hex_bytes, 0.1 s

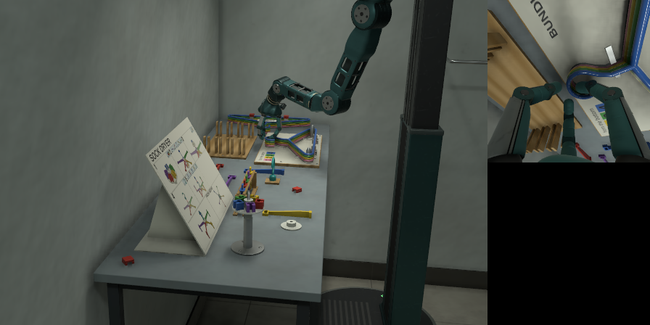R 100 631 2354, -15 99 2, 35 7 -93, 27, tips 0 -22 153, 19 11 152, -19 11 152. Base. Camera 1528, 0 30 95, 100 -1 0

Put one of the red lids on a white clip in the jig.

8017FF7D4800800800CFE800800800800800800800800800800800800
